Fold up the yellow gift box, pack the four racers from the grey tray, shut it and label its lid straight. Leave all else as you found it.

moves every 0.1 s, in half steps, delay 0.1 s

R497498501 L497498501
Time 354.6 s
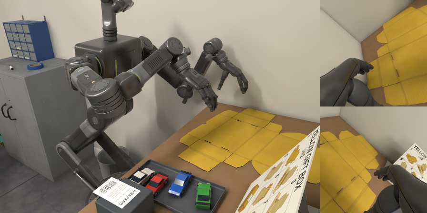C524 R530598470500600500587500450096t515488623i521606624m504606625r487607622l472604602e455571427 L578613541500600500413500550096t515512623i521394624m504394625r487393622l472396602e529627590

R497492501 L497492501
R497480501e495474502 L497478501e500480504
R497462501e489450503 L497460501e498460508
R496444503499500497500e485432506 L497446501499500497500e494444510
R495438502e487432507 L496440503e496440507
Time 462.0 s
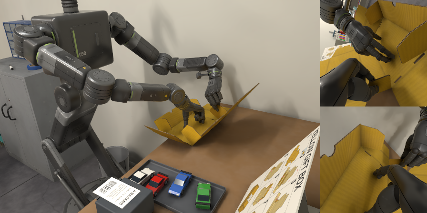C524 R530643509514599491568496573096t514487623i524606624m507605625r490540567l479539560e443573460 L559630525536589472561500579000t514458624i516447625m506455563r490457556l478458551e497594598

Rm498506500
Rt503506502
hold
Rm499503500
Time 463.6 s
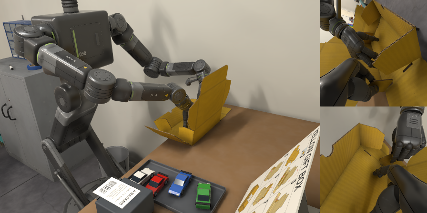C524 R530643510513599491568498573096t515485622i524605624m506610625r490540567l479539560e443573461 L553634530547581464552508585000t513458624i516447625m506455563r490457556l478458551e483602610

Ri498492502m501490502 L495502502502500501500
Ri498492502
Ri498491502m502490501
Rt503507501i498490502m502489501
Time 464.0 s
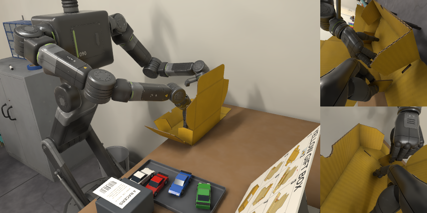C524 R530643510514599491568497573096t515485622i524604625m506608625r490540567l479539560e443573461 L552634531547580464551508586000t514458624i516447625m506455563r490457556l478458551e482602610

Ri498490502
Ri498488503
Ri498487503
hold
Ri499489502m500494501
Rm500496501
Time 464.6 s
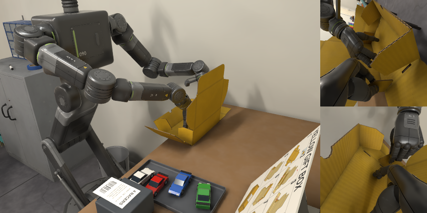C524 R530643510514599491568497573096t515487622i523602625m507603625r490540567l479539560e443573461 L552634531547580464551508586000t514458624i516447625m506455563r490457556l478458551e482602610

Ri499490502
Ri499489503m500497502
Ri499490502m500498501 Lt510469483
Rt504504501m500499501
Rm499499501
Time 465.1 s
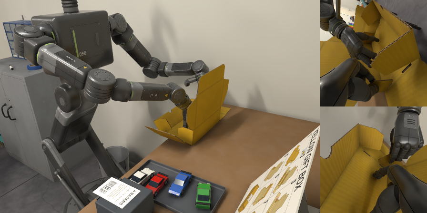C524 R530643510514599491568497573096t515488622i523601626m507603626r490540567l479539560e443573461 L552634531547580464551508586000t514458624i516447625m506455563r490457556l478458551e482602610

Ri500491502m499500501
Ri500490502
Rm499501501
Rm498501501
Rm498502501
Rm498503500
hold
Rm499502500
Ri500490502m499502500 Lt511470484
Rm500501500
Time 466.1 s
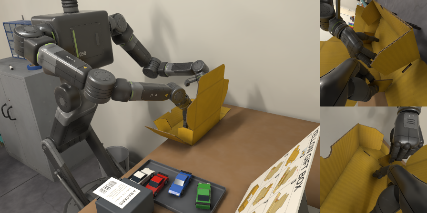C524 R530643510513599491568497573096t515488622i523601626m505607626r490540567l479539560e443573461 L552634531547580464551508586000t514458624i516447625m506455563r490457556l478458551e482602610

Rm501500499
Ri500490502
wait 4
Rt503504501
hold
hold
R491500491i500490502
R488470489
R477432487497500496500t502502500e485476448
R463402493499500490500t498498500i500503499e475470429 L497504501
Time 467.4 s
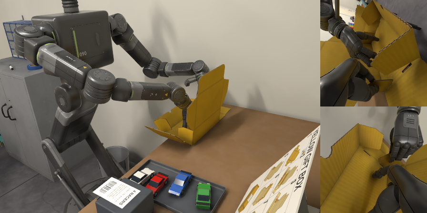C524 R529642509512599490569499573094t518491623i523594627m506607625r490540567l479539560e443572459 L552634531547580464551509585000t514458624i516447625m506455563r490457556l478458551e482602611

R441402511493498484500t497496500i500512498e472472432
R429424536488496484500i500512497
R421450564481494485500i500509498
R416468581478496486500
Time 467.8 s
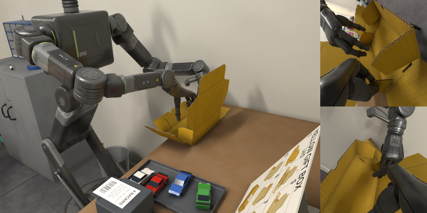C524 R522627509519597488568496573096t516488623i523600626m506607625r490540567l479539560e438567447 L552633531547580464551508585000t514458624i516447625m506455563r490457556l478458551e482602611

R414478589476496485500
R418484590476496485500
R428506581476494482500
R444534572474494481500e503562565
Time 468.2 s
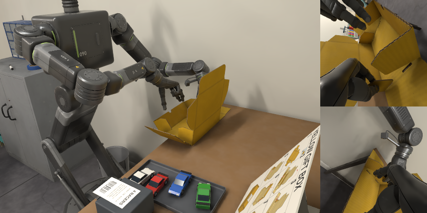C524 R506620526531592474565500576096t515488623i523606624m506607625r490540567l479539560e439570450 L552633531547580464551508585000t514458624i516447625m506455563r490457556l478458551e482602611

R470568550476496482500e476596567
R494586531479496484500e455610564
R517570503484498487500e455584544
R533536486491498491500e468550525
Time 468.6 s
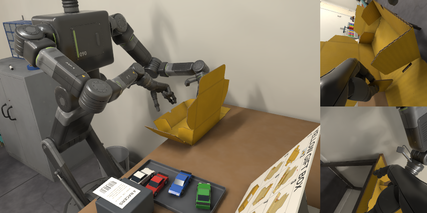C524 R499630536541582461563505577096t515488623i523606624m506607625r490540567l479539559e436585462 L552634531547580464551509585000t514458624i516447625m506455563r490457556l478458551e482602611

R541502472e482522508
R540486470e490512501
R537482470e499500497
R531484476 L497506501500500500500
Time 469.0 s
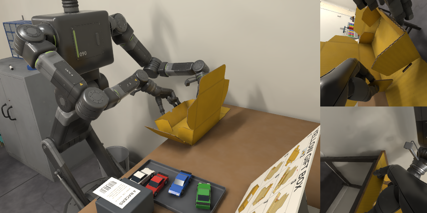C524 R506633532545579458563505578096t515488623i523606624m507607625r490540567l479539559e432592465 L552633531547580464551508585000t515458624i516447625m506455563r490457556l478458551e482602611

R521490482498500499500 L496506503492500489500
L494508503485500478500t512470484
L491510504480498470500
Rm498500501 L492510502478498469500
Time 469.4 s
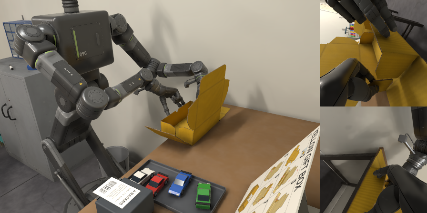C524 R511632529545579458562506578096t515488623i523606624m508606625r490540567l479539559e432591464 L552633531552575460552509585000t515458624i516447625m506455563r490457556l478458551e479603612

L494510503476498469500
L495508502476498469500
Rm498500500 L496508503476498469500
L496508503478498469500
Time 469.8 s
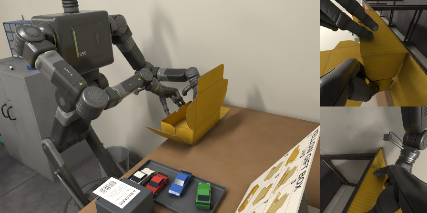C524 R510632529545579458562506578096t515488623i523606624m507606626r490540567l479539559e432591464 L552634531566556450553512584000t515458624i517447625m506455563r490457556l478458551e469608612

L496506503485498478500
L497504501
hold
Rm499500499
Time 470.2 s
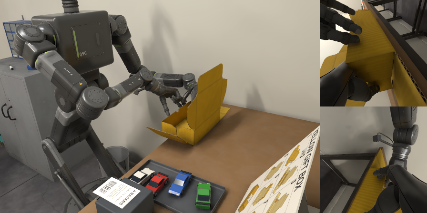C524 R511632529545579458562506578096t515488623i523606624m506606626r490540567l479539559e432590464 L552634531573541446554513583000t516458624i517447625m506455563r490457556l478458551e462612609

hold
hold
Rm500501500
R501500498
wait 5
Rm501500500
hold
R492498498t500509501i500497501m500496500
R464500498498498499500t500514501i500491501m500490500
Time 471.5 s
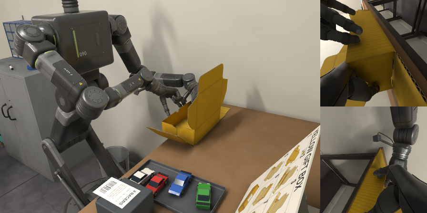C524 R511632529545579458562506578096t515488623i523606624m506607625r490540567l479539559e432591464 L552634531573541446554513583000t516458624i517447625m506455563r490457556l478458551e462612609

R437502490497496498500t500516501i500489501m500487500
R419506460493498496500t500514500i500488500m500487500
R420504426490504494500t500507500i500489499m500487500
R418506404486508492500t500507500i500489500m500489500
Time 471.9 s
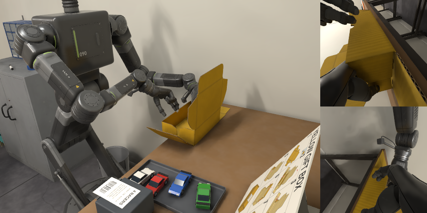C524 R502632527547577457561506579074t515505624i523594626m506593625r490540567l479539559e427593460 L552634531573541446554513583000t516458624i517447625m506455563r490457556l478458551e462612609

R420506401486508492500t500507500i500498500m500498500r500500499e428502423
R420508401486508492500t501518499i500495501m500495500r500500497l500501498e424496426
R423506400484508491500t500501500i500499500m500499500r500500499l499500500e421490428
R422506402484508491500t500507500i500493500m500493500r500500499l500500499e413488434
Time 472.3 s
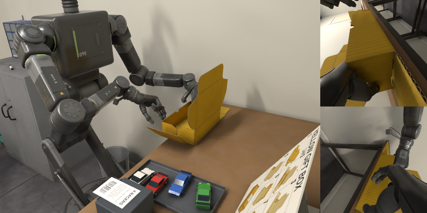C524 R487633509549570448565510575055t515515624i523586626m506585625r490540566l479539559e413594445 L552634531573541446554513583000t516458624i517447625m506455563r490457556l478458551e462612609

R422506402486508492500t499492500i501498499m500499500r500500501l500500501e409484438
R419508402485508494500i501499500r500500501e403480439
R426506399486508492500i500501500e401472443
R438502397485506490500t500497500e404462447
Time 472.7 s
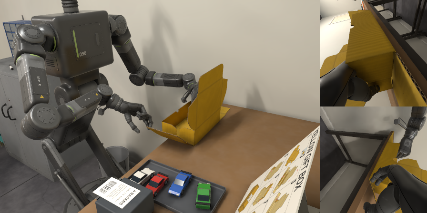C524 R472634490550563440570513571052t515515624i524581625m506581625r490540565l478539559e396591433 L552634531573541446554513583000t516458624i517447625m506455563r490457556l478458551e462612609

R457498401487504490500
R476498432490502492500
hold
hold
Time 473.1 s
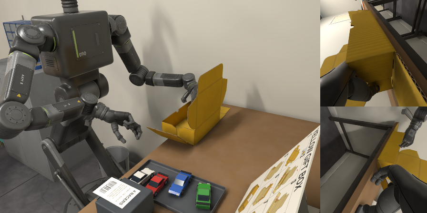C524 R462634472551554434572514568055t515512624i523582625m506582625r490540566l478539559e380584424 L551634531573541446554513583000t516458624i517447625m506455563r490457556l478458551e462612609

hold
hold
hold
hold
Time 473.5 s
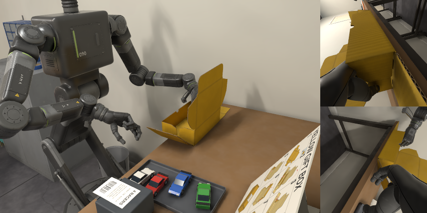C524 R463634472552554433572514567055t515512624i523582625m506582625r490540566l478539559e380584424 L552634531573541446554513583000t516458624i517447625m506455563r490457556l478458551e462612609

R503500499
hold
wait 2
R528490483 L500500500
R556482469501502503500 L500500500500500500500
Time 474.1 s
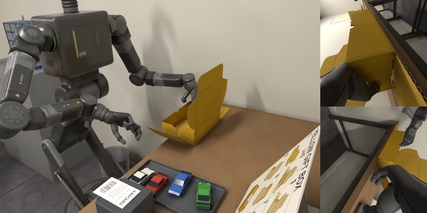C524 R463634472552554433572514567055t515512624i523582625m506582625r490540566l478539559e380584424 L552634531573541446554513583000t516458624i517447625m506455563r490457556l478458551e462612609

R574468466505502507500 Li507531481
R569458479512500516500e559454480
R557440500519498524500e569440479
R545430518523498529500e574434482
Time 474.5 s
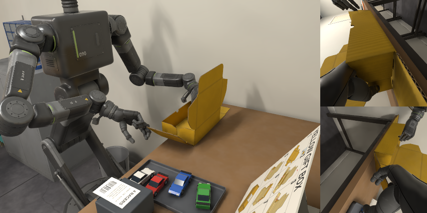C524 R474630467549558435572515567055t515512624i523582625m506582625r490540566l478539559e387579422 L552634531573542446554513583000t516458624i517447625m506455563r490457556l478458551e462612609

R541430534527496533500
R540440538529496534500
R545452539530496533500
R547464540530498533500 L498500499
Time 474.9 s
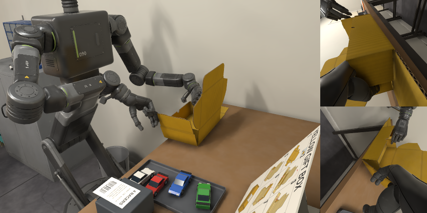C524 R482618472536576446567519572055t515512624i523582625m507582625r490540566l478539559e402567419 L552634531573542446554513583000t516458624i517447625m506455563r490457556l478458551e462612609

R548474538530498533500
R548480538530498533500
R550486534533498532500
R553490532533498527500m499501500
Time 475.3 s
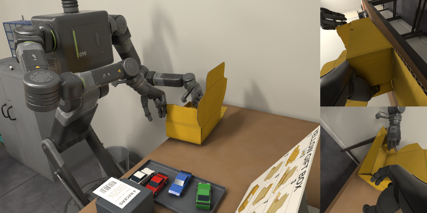C524 R490613480519591462562518576055t515512624i523582625m507581625r490540566l478539559e414560422 L552634531573542447554513583000t516458624i516447625m506455563r490457556l478458551e462612609

R549500527535496515500m499502501 Lt509470484i507531482
R540510522537494503500m499505501
R528522516540494490500
R515530510537494482500m500505500
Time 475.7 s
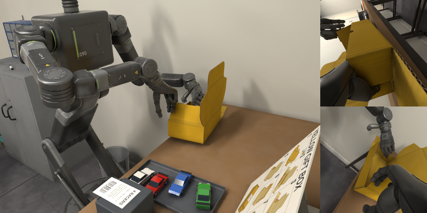C524 R500613486509598484558508581054t515512624i523582625m506579625r490540566l478539559e421562427 L552634531573542447553513584000t517458624i516447625m506455563r490457556l478458551e462612609

R505534507536494477500m500505500
R502536505535494474500m500501500
R503536504535494474500i500504500m501498500
R503538504534494476500
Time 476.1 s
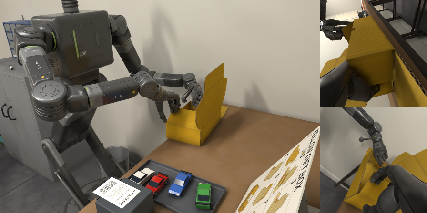C524 R503618489522597509553480582055t515512624i523579625m506584625r490540566l478539559e413573427 L552634531573542446554513583000t516458624i516447625m506455563r490457556l478458551e462612609

R503538504534494476500
R502538505535496474500i501504501m500499500 Lt508471485
R502540505535496474500
R501540507533494477500
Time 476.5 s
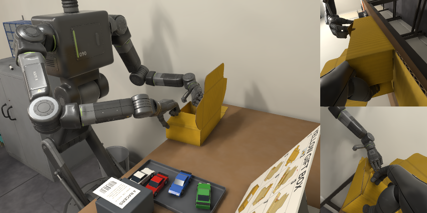C524 R504624490537588531545454576056t515511624i523582625m507582626r490540566l478539559e405587432 L552634531573542446554513583000t516458624i516447625m506455563r490457556l478458551e462612609

R501530507522496485500
R499514506511498492500
Ri500499500
R496502503t500502500i500502499
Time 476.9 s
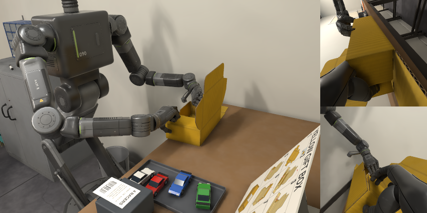C524 R505629492545577545538437568057t515511624i524584626m507582625r490540566l478539559e402597441 L552634531573542446554513583000t516458624i516447625m506455563r490457556l478458551e462612609

Rt500507500i499499499m500497499r500500499l501500499
R501504503494498503500t501509500i499498500m500496499r500501498l501500498
R505506503485496510500i499497500m500495499
R511506501478496515500r500500498e535460474
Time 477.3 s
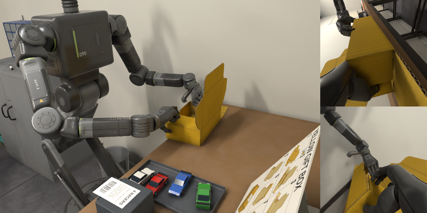C524 R505629492545577545538438569055t515513624i524584625m506582625r490540565l479539558e402597441 L552634531573542446554513583000t516458624i516447625m506455563r490457556l478458551e463612609

R515506502474498518500t500506500i500498500l500500499
R516506500472498517500r500500499
R516506500473498515500
R514506499473498515500t498504499
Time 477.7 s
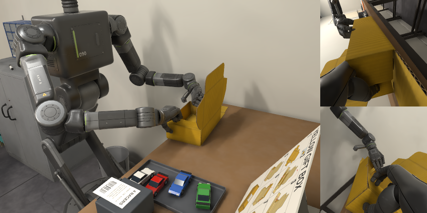C524 R507631491537586535542451576050t516515624i523582625m507579624r490540563l479539557e409589437 L552634531573542447554513583000t516458624i516447625m506455563r490457556l478458551e462612609

R514506499472498517500t498507499i500497500m500496500
R512506500479498513500
hold
R503502499495500504500t498507500i500498500
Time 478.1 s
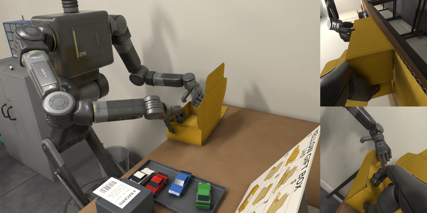C524 R510632491527594519545470584047t516516624i523580625m507577624r490540563l479540557e416582435 L552634531574542447553513584000t516458624i516447625m506455563r490457556l478458551e462612610

hold
Rt498507499
hold
R498502499498500499500
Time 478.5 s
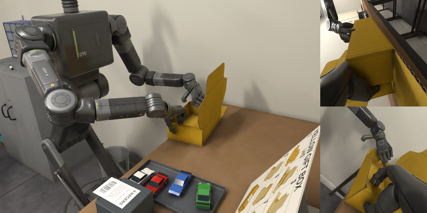C524 R510632491525595517545473585046t516516625i523579625m507577624r490540563l479540557e417581436 L552634532574542447553513584000t516458624i516447625m506455563r490457556l478458551e462612609

R497504501493500501500 Lt508471485i508532481
R499504502486502504500
R499506502483502506500
R500506500482502508500
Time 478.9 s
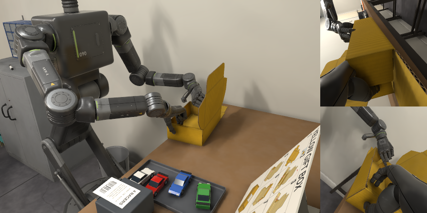C524 R510633490525596514546476585045t516518624i523578625m507576624r490540563l479540557e418580435 L552634532574542447553513584000t516458624i516447625m506455563r490457556l478458551e462612610

R498508499482502508500t498507500i500498500m500497501
R500506500482504508500e523472499
R498508499480504507500
R498506499483502506500t499507499i500497500m500496500
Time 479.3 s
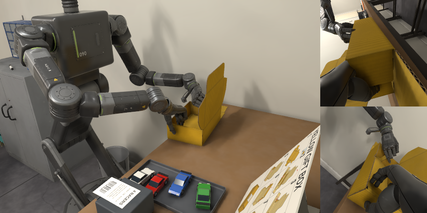C524 R510634490520598503549488587041t515520624i523577625m507575625r490540563l479540557e422576435 L552634532574542447553513584000t516458624i516447625m506455563r490457556l478458551e462612610

R498506499488502505500t499508498i500497499m500495499r500500499
Rt500510498i500496499m500494499
R498502499497500501500t500511498i500496499l500500499
Rt500511498m499494499r500501499
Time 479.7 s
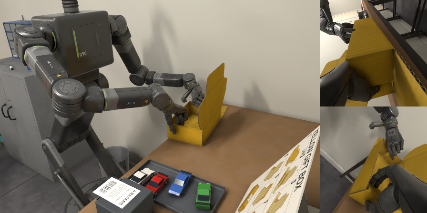C524 R510635490517598494550496586037t514522624i523574625m507573625r490540563l479539557e424573435 L552634532574542447553513584000t516458624i516447625m506455563r490457556l478458551e462612610

Rt500512498i500497500m499494499
Rt500514498i500497500m499493499r500501499l500501499
R498500499t501515497i499496500m500493498r500500499
R498502499497500501500t501517496i499496499m500493498
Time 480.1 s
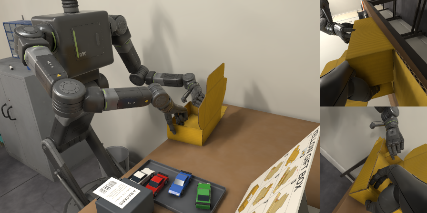C524 R510635490517598494550497587033t514523624i524571625m506570625r490541562l478540556e425573435 L552634531574542447553513584000t516458624i516447625m506455563r490457556l478458551e462612610

R498502499496500500500t501518496i499495499m500492498r500500499l501500499
R497502501496500500500t501518495i500495499
R497500501496500500500t501519495m500493498r499501499 Lt507471486
R497502501496502500500t501520495i500496500m500493498r499501499l500500499
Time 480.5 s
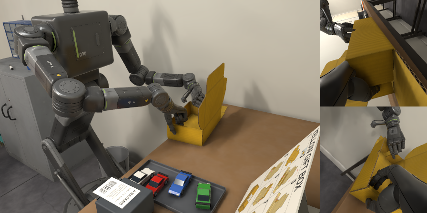C524 R509635489517598492550499586025t515527623i523567624m506566625r490541560l479540554e425572435 L552634531574542447553513584000t516458624i516447625m506455563r490457556l478458551e462612610

R499502502495502502500t501520494i500495499m500492497r500500499
R499502502496500500500t501520494i499494499m499491497r500500499
R499500502496500500500t501520493i499493498m499491497r500500499
Rt501521493m499491497l500501499
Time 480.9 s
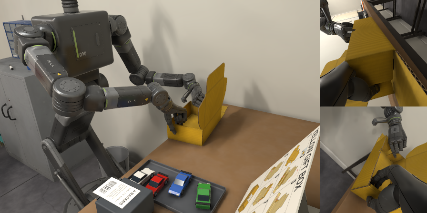C524 R509635488516598489551502586018t515531623i523564624m507564624r490542559l478540554e425572435 L552634532574542447553513584000t516459624i516447625m506455563r490457556l478458551e462612610

Rt502523492i500493498m500490497r500501499
Rt502524491i500492498m500489496r500501499
Rt502525491m499488496r500501499
R497502501t502526490i499492498m499488495r500500499l500500499
R497502498t502527489i499491497m499487495r500500499
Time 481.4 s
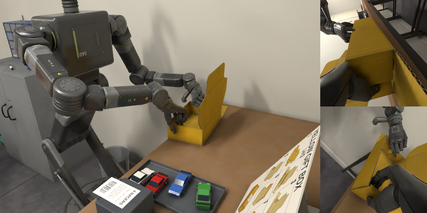C524 R509635488516598487551502586017t514532623i523563624m506563625r490543558l478541553e425571435 L552634532574542447553513584000t516459624i516447625m506455563r490457556l478458551e462612610

R494502494t503528488r500500499
R493502492506498497500t503529488i499490497m499486494
R491500491514496492500
R492500489517496489500
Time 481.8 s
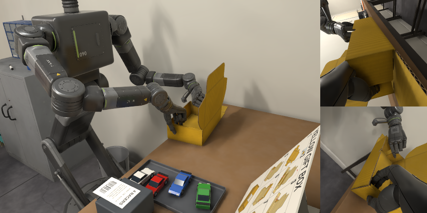C524 R509635488518598490550500586015t515533623i524563624m506563625r490542557l478541552e424572434 L552634532574542447553513584000t516459624i516447625m506455563r490457556l478458551e462612610

R491498491520496488500i498489496m500485493r500501499l501501499
R493498492521496487500
R495498493521494487500
R495496493521494487500
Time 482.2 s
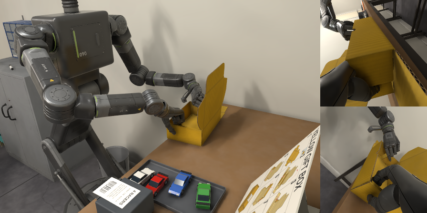C524 R508635487524597502548486587014t515535623i523564625m507564625r490543556l478542551e418576432 L552634531573542447554513583000t516459624i516447625m506455563r490457556l478458551e462612610

R495496493520494488500
R494498494514496492500
R497498496507498495500t502523490i499487495m498483492
hold
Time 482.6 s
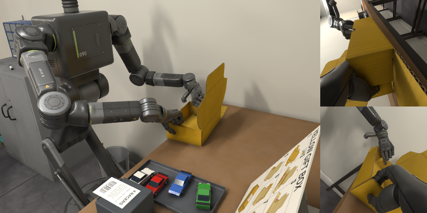C524 R507635486531594514543472586013t515537622i523565625m507564626r490543556l479542551e413582433 L552634531573542446554513583000t516458624i516447625m506455563r490457556l478458551e462612610

hold
hold
Lt506471485i507533480
hold
R496496503
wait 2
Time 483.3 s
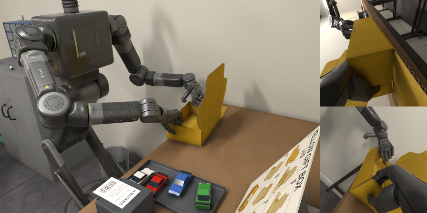C524 R507635486532594515543472586013t515536622i524565624m506564626r490543556l479542551e412582433 L552634531573542447554513583000t516458624i517447625m506455563r490457556l478458551e462612610

hold
R497498498505500498500
R496496495510498494500
R494498494513498493500
R495496493514496492500t502522491m499482491
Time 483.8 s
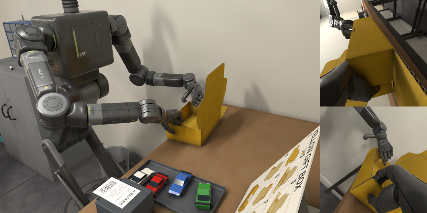C524 R507634486533593517542469585013t515536622i524565624m506564626r490543556l479542551e411583433 L552634531573542446554513583000t516458624i517447625m506455563r490457556l478458551e462612609

R495498493514496492500
R495498493512498491500
R496498495507498495500
hold
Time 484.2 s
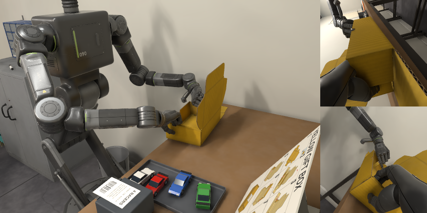C524 R507634485537590525539461583011t515538622i524565624m506564626r490543556l479542551e408587435 L552634531573542446554513583000t516458624i517447625m506455563r490457556l478458551e462612609

Rt501519492i498486495m499482490
hold
hold
Rt500511496i499491497m500487493r499500499
